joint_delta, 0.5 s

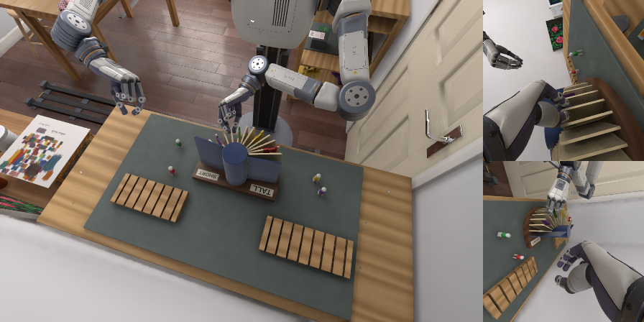R joints 97 71 -91 95 132 -56 -109, 584 -298 1150, 66 19 -73, -28 96 0, 16, tips 15 32 125, 24 62 125, 6 62 125, -10 40 66, -22 40 59. L joints 70 19 -104 125 -7 -87 27, 476 -38 1001, 82 27 -50, -35 93 -8, 0, tips 15 -39 125, 24 -54 126, 6 -55 125, -10 -43 56, -22 -42 51. Torso joints 756. Base. Camera 910 128 1678, -43 -13 -89, -27 96 -1

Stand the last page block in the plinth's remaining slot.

R500500500500500500500499t500500500i500499500m500500500r500500499l501500499 L500500500500500500500515t500507500i499491499m500494500r500502504l500501503 B500500500
